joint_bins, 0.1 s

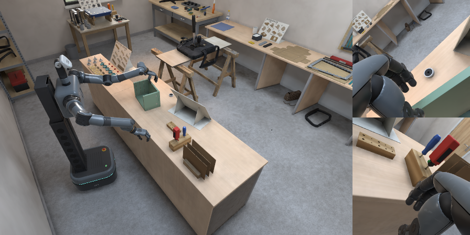R joints 91 96 -118 102 -129 26 -108, 556 -420 101, 13 -2 -99, 96 -26 13, 36, tips 17 21 124, 26 73 125, 6 73 124, -15 73 121. L joints 65 13 -9 48 10 -75 25, 802 199 231, 1 -1 -100, -99 -16 -1, 41, tips 17 -18 123, 26 -75 125, 6 -75 125, -15 -75 121. Torso joints 626. Base. Camera 400 -1680 1466, 24 70 -67, 95 -33 1

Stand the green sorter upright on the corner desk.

128 128 128 128 128 128 128 95 128 128 128 128 128 128 128 128 128 128 128 128 127 128 127 127 127 129 129 102 128 126 128 128 130 128 128 130 128 128 130 128 128 128 128 128
